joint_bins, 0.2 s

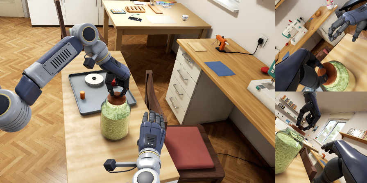R joints 44 44 -53 73 110 -57 -73, 600 -107 1024, 35 65 -68, 32 60 73, 96, tips 15 -12 123, 21 106 124, 4 106 125, -13 107 122, -28 104 102. L joints -60 78 65 94 -51 -89 -43, 544 42 1084, 0 0 -100, -94 34 0, 8, tips 16 -31 124, 16 -62 125, 6 -45 63, -10 -43 56, -22 -42 51. Torso joints 613. Base. Camera 326 -532 1581, 36 70 -62, 92 -37 12

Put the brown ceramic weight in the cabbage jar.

128 128 128 128 128 128 128 255 128 128 128 128 128 128 128 128 128 128 128 128 128 128 128 127 122 132 129 133 132 127 0 128 128 128 128 128 128 128 128 128 128 128 128 128 128 128 128 128 128 128
